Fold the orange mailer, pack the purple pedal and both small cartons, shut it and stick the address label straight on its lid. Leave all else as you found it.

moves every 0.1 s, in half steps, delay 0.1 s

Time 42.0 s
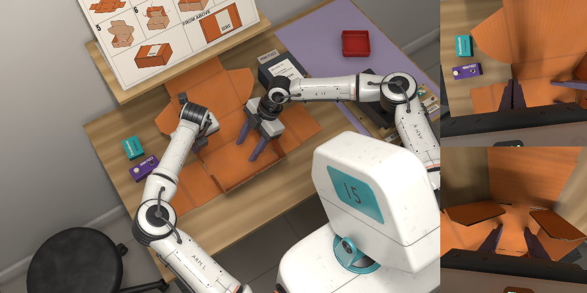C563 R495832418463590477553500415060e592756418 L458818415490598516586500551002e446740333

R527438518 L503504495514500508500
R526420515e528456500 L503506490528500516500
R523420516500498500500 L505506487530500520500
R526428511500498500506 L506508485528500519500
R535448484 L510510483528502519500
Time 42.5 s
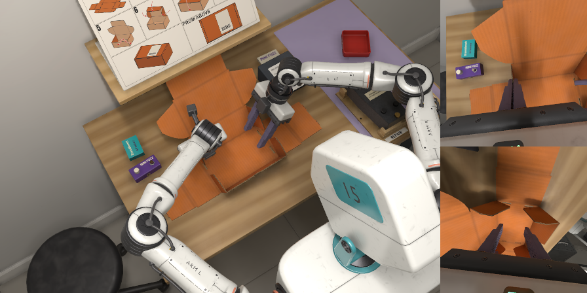C563 R502814423464591478553500415060e598748418 L460818413479592533585501552002e442737326

R544468452 L511510481527502518500e494486483
R550480439 L511512481525500517500
R549488440 L510514483525500517500
R533512443e535492495 L510516483525502517500
R513538445e510500499 L511514485524502514500
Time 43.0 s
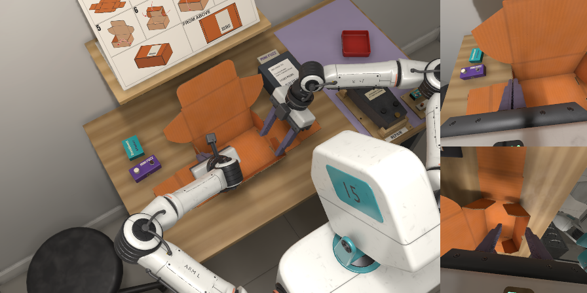C563 R514807410463591479553501415066e613742417 L462819408464574557585501552002e440734322

R491562460 L508512491514500508500
R476572477498500499460
R471560494498500499460
R474540508500500500460 L503506499498502499500
R479522516500500500460
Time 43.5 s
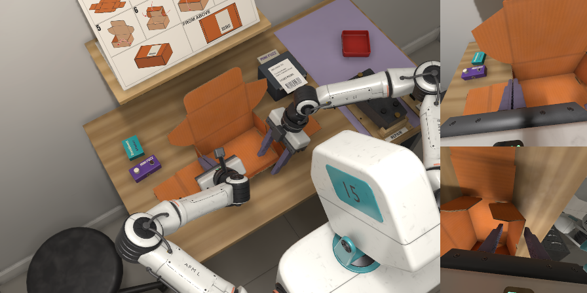C563 R511822403464591478553500415049e609746418 L463820407460566564585501552002e439737323

R485512517500500500462
R491504511
L503508499
L504510498504500505500
L504512493511500509500
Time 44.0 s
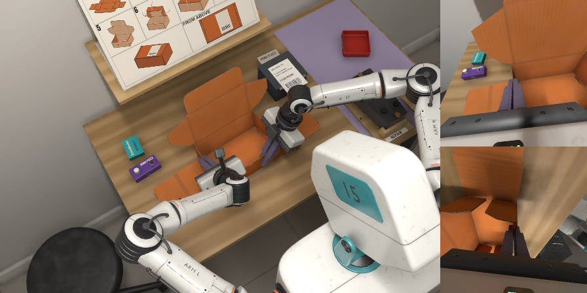C563 R508824405464591478553500415003e606748419 L463820407460565564585501552002e439737323

L505516491513502510500
R500500500500500500521 L504516493512502507500
L504516493507500504500
hold
hold
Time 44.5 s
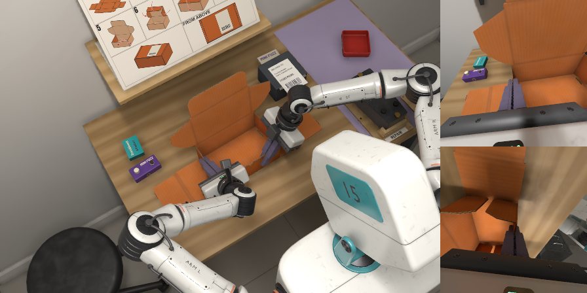C563 R508824405464591477553500415003e606748419 L464820406456556571585501552002e440741325

hold
hold
R502496504
R511472509
R521446515
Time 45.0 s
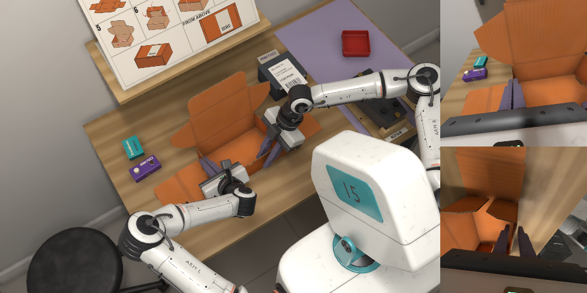C563 R509823406464591477553500415024e606748419 L464820406456555571585501552002e440742326

R525432517
R528436519500496500476
R535456532505480499500e519482495
R539476548511462497500
R541486557515454495500
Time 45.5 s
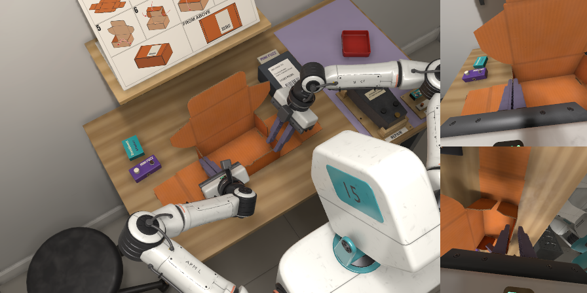C563 R517808412467591477561502421024e613743417 L464820406456555571585501552002e440742326

R543490558515452495500
R544490556516452496500
R544492556516452496500
R544498556516452496500
R545508554514452496500
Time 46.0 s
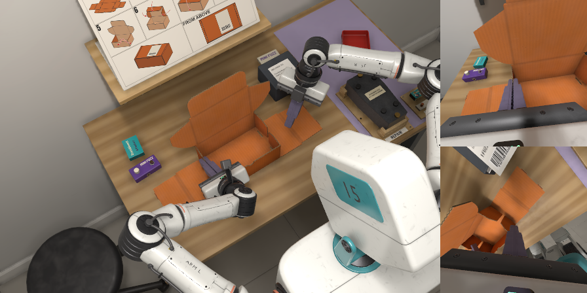C563 R529805428480596478590509456000e613743417 L464820406456555571585501552002e440742326

R545518554514452496500
R544524551515452495500e500504500
R545526550516452496500e502502501
R544526551516452496500e507504500
R544528551516452496500e509508501
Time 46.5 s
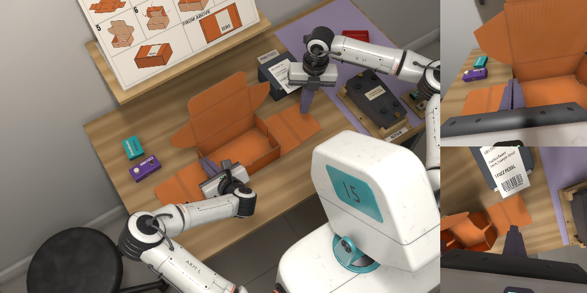C563 R541811442492599485600509501000e613745418 L464820406456555571585501552002e440742326

R543530549515452497500e511510502
R539538544514454496500
R533550535514454496500
R518560520514460496500
R505564507511472497500
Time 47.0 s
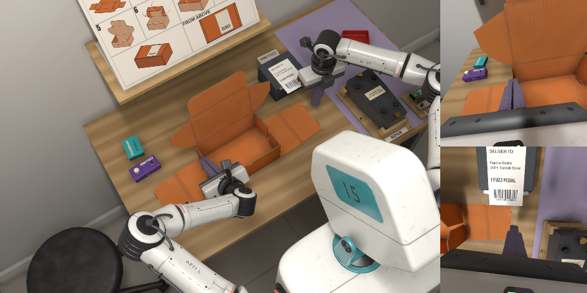C563 R551821453499600496590503544000e616748418 L464820406456555571585501552002e440742326

R499542502505486499500
hold
hold
R500500500500500500500
R499502502
R498518503
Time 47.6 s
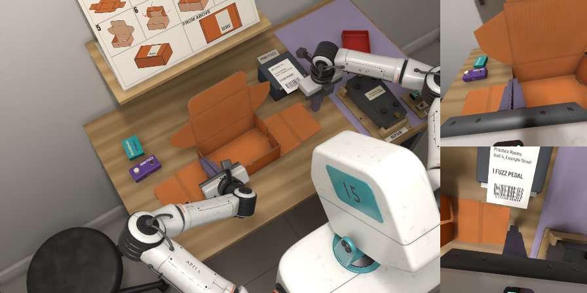C563 R552828453500600500585500553000e617751418 L464820406456555571585501552002e440742326

R498534503
R497534501
R496522500
R490512497
R483512493
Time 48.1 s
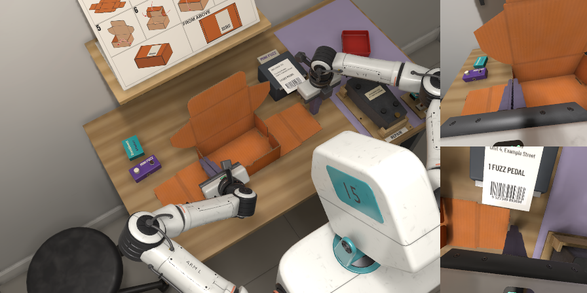C563 R551834454500600500585500553000e616754418 L464820406456555571585501552002e440742326

R481512489
R478510487
R479504488
R484496491
R484484491
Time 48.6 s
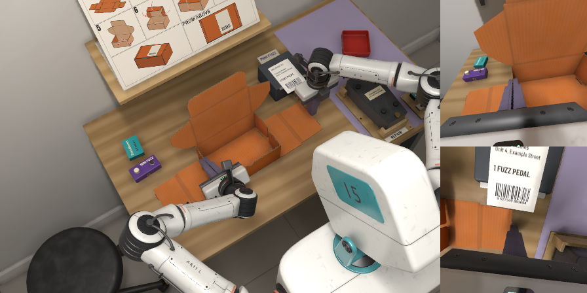C563 R550834453501600501585498552000e614754419 L464820406456555571585501552002e440742326

R483470490
R478462487498498503500
R473458487
R466460483e487478499
R461462479e485478498
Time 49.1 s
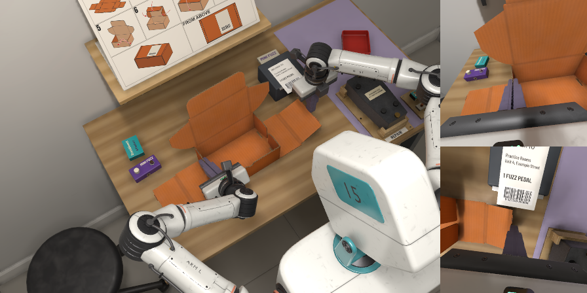C563 R547825451502600501585498553000e614751418 L463820405455555570585501553002e440742326

R456472476495498509500e489486498
R451484476491500516500
R448498474486500524500
R451512476480500530500
R462518485481500536500
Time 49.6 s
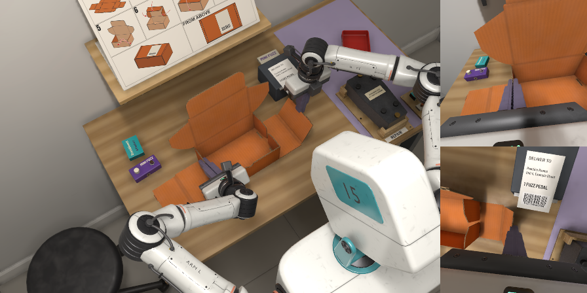C563 R537819445490599494584512553000e611748418 L463820405455554571585501553002e440742326

R473530491485500533500
R488542497
R501548503498500499520
R513546510508500482500
R521538515515500470540
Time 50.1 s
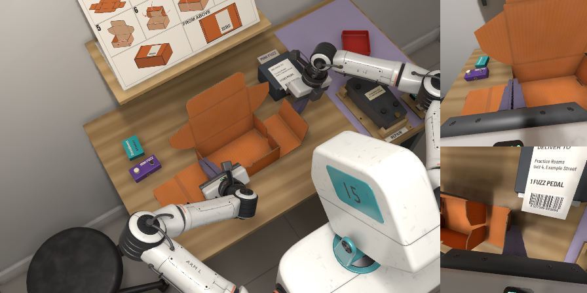C563 R534829444476596486582527551000e616756418 L463820405455554571585501553002e440742326

R523526516519500467540
R523520516517500471537
R513514510511500481500
R502512504506500490500
R496512500
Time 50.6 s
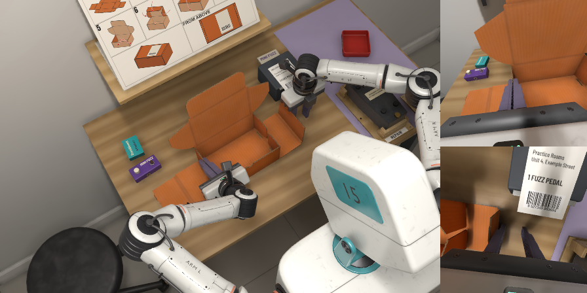C563 R538834447499600499585501553044e608754419 L463820405455554571585501553002e440742326

R489510496
R483510493
R481510489
R483504490
R484494491
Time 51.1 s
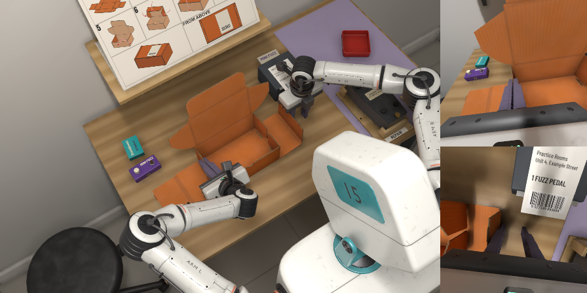C563 R537834446500600500585499553044e606754419 L463820405454554570584501554002e440742326

R488482493
R487472495499500502528
R492470498497500505500
R496468500494500510500e517482498
R490470497491500516500e524490498
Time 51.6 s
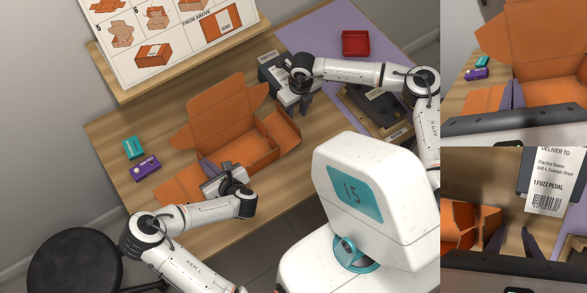C563 R536828445499600499585501553048e605752419 L463820405455554571585501553002e440742326

R473476487487500522500e523506500
R462484478482500527500e523516500
R457490475481500533500e525520501
R455500474483500537500
R459500476487500541500
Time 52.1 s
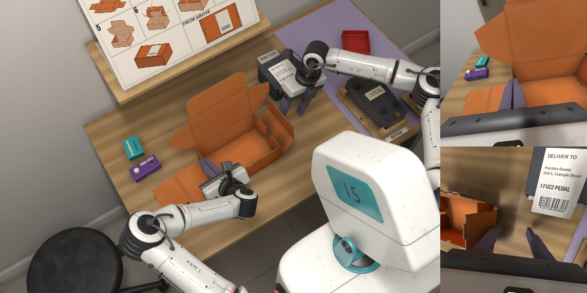C563 R529822441475596486581528551071e612753419 L463820405455554571585501553002e440742326

R464500479488498540500
R466498482490498536500
R478498490494500522500
R492500498498500508500
hold
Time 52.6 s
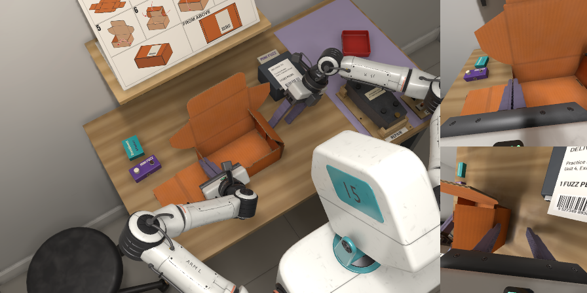C563 R521822436450584478569554549072e622761417 L464820406455554571585501553002e440742326

R499500502
R496498502501500503500
R483484506505500515500
R470470508508498526500
R463460497503498523500
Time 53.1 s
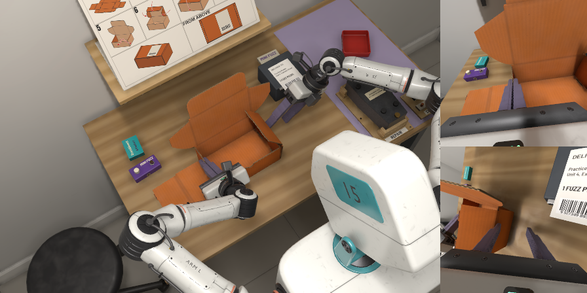C563 R519819437444581480565557551072e623761417 L464820406455554571585501553002e440742326

R457456482497498512500
R449472472497500505500
R447494471500500500500e468490507
R455510474506502490500e460476509
R467514478511506477500
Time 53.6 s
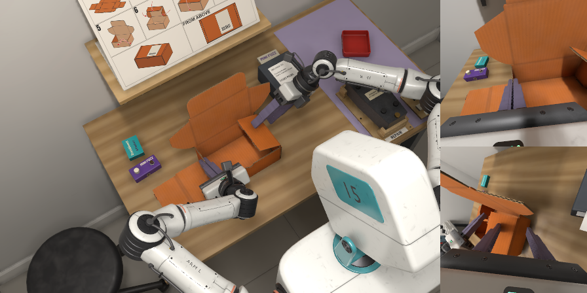C563 R507812431438576480560562552072e619761418 L464820406455554571585501553002e440742326

R482520480513506466500
R494526478511506462497
R504528481511506462500
R508528482510504464489
R511530485510504467500
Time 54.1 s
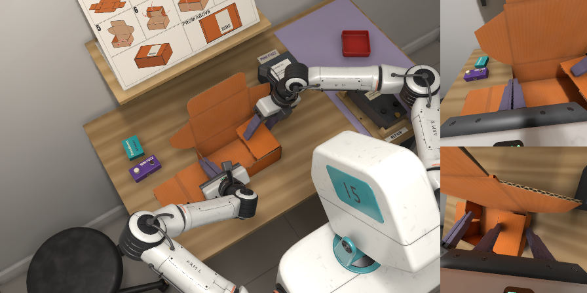C563 R505817426465593493578533553063e604751419 L464820406455554571585501553002e440742326

R506530485513504470485
R509530496515504470500
R505528499514502471490
R511524504509500480490
R510520503502498492490
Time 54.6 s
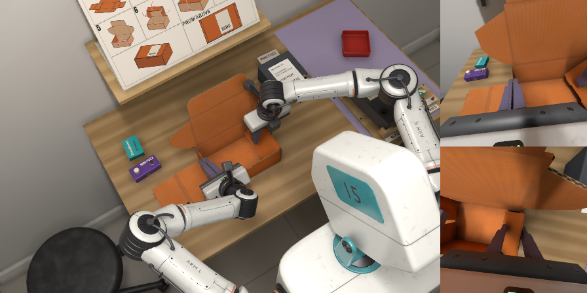C563 R508823426493599509585501552039e588745416 L464820405455554571585501553002e440742326

R509514505
R503514502
R500532504495500497500
R498550511491500495490
R503542511493498496469
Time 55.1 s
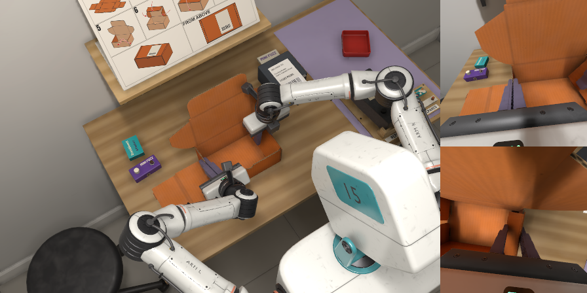C563 R509827427496600508586499551025e586746416 L464820405455554571585501553002e440742326

R503526506
R500516500
R502516501
R502516501
L504518500497504498522
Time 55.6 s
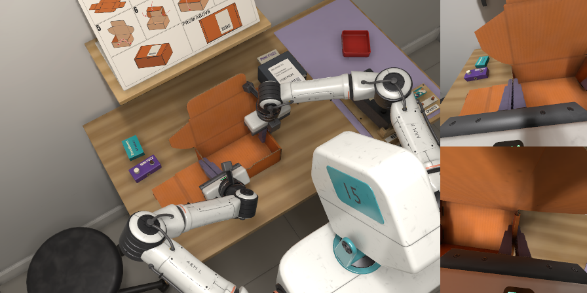C563 R510829428496600507586500552008e586748416 L463820405455554571585501553002e440742326

R501516503
hold
hold
hold
hold
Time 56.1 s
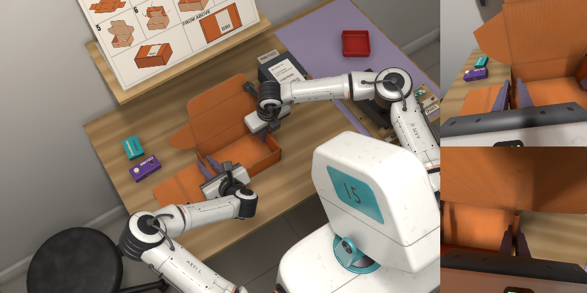C563 R510829428496600507586500552008e586748416 L464820406456555571585501552024e440742326

L501516498
L501510498
L503498495
L512466479
L526432467500500500476
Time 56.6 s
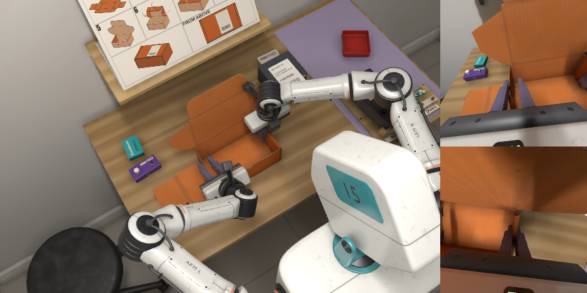C563 R510829428496600507585500552008e586748416 L465819404456556570586502552024e440741326

L550434474500508500500
L570452488498518499500e516460500
L579466500498522499500e522466510
L584472507498522499500
L583482521498524499500
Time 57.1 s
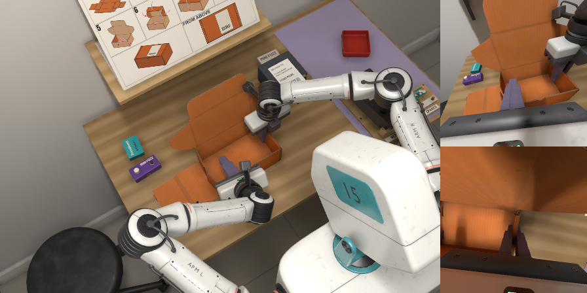C563 R510829428496600507585500552008e586748416 L481805400466556575591501540000e442731324

L582492534498524499500
L580500542499522497500
L579502544499522497500
L579502544498524499500
L576508544498524499500
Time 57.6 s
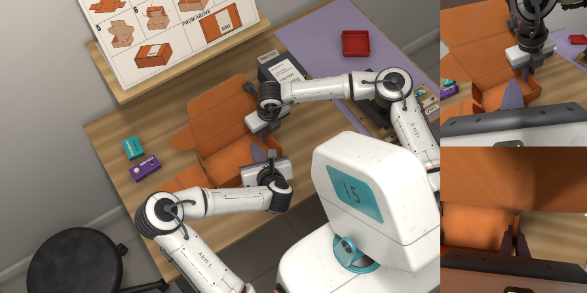C563 R510829429496600507585500553008e586748416 L503803409483557580598501520000e451730332

L569524545498520499500
L555536541499516497500e529522533
L530528527499510497500e517514519
Le504506505
L499502502
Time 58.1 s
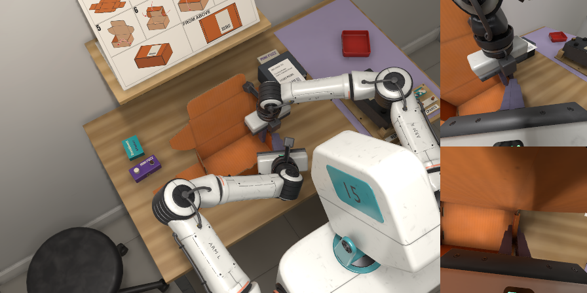C563 R510829429496600507585500553008e586748416 L518808418495559581600500506000e458733341

hold
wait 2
L498500499
L498498499
hold
hold
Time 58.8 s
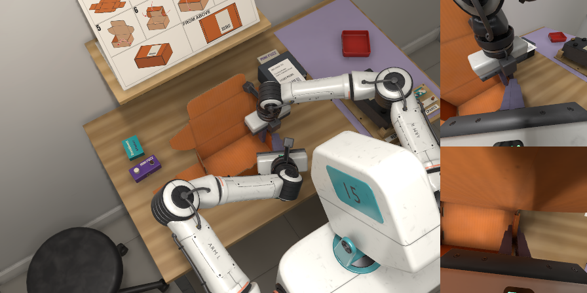C563 R510829429496600507585500553008e586748416 L517808418495559581600500506000e458733340

hold
R503520499 L497512501
R503524499 L498524499
R503530499 L499532497
R503534499 L499538495
R503540499 L500552493
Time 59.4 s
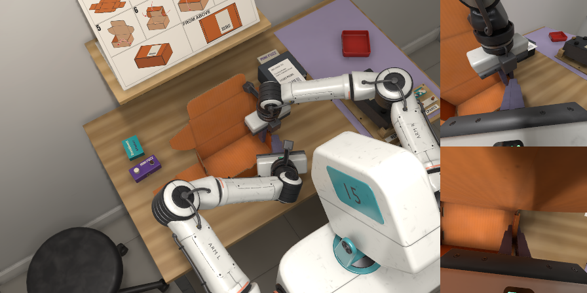C563 R510829429496600507585500553008e586748416 L517810418495557582600500506000e458735341

R503544499 L501562491
R503546499 L501564491
R503548499 L501564491
R503550499
R503548499
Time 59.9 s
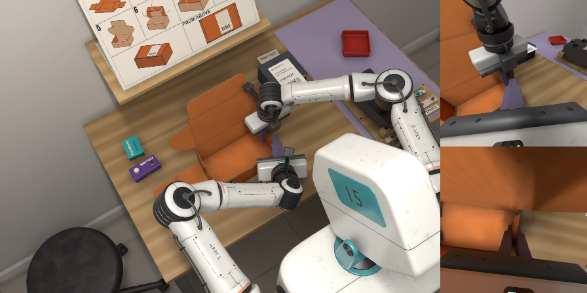C563 R510830429496600508585500553009e586749416 L517810417494552585600500507000e458738342

R503546499
hold
R503530499
R503518499e500500500
R503514499e498496499
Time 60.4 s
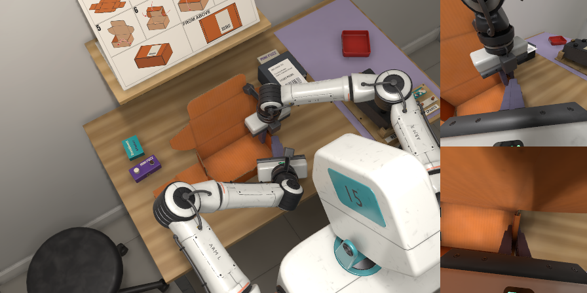C563 R510831429496600508585500552009e586749416 L517810417494552585600500507000e458739342

hold
hold
hold
R503510499 L500564493
R503504499
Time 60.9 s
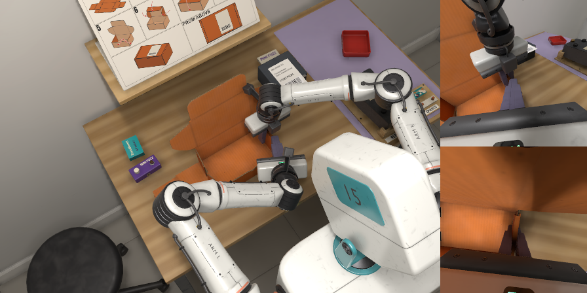C563 R510831429496600508585500553009e586748416 L517810417495552585600500507000e458739342

R503492499 L500566493
R503478499
R503466499
R501458498 L498566492
R498474499 L497568494481500501500
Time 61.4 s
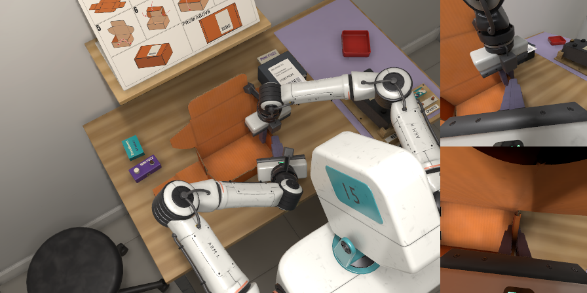C563 R511830429496600507586500552009e587748416 L517810417495552585600500506000e458738342

R495500504
R495520504
R495534504
R498534503
R499536502
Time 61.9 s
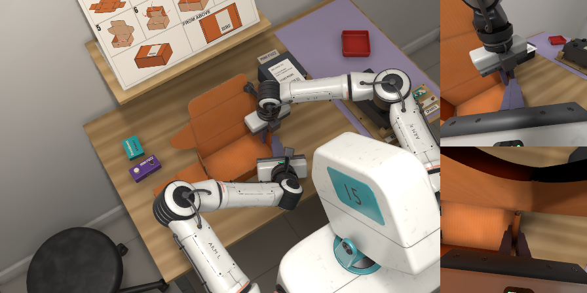C563 R511830428497600505586500552009e585749416 L517810417494552585600500506000e458739342

R499538502
R499540502
hold
hold
R500528500
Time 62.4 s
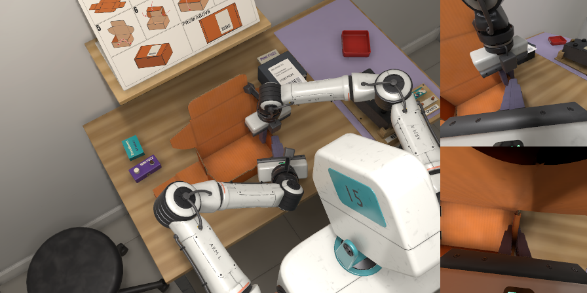C563 R511831429496600507586500552009e586749416 L517810417494551586600500506000e458739342

R500514500
R498512499
hold
hold
L500566488
L500560488
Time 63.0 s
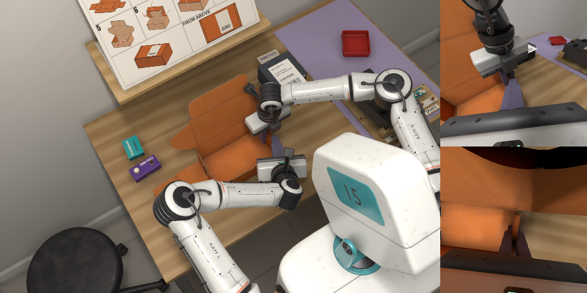C563 R511831429496600507586499552009e586749416 L517810418494551586600500506000e458739342

R498516499 L500526488
R498520499 L496490486
L471466474
L448454458
L429474451494498499500
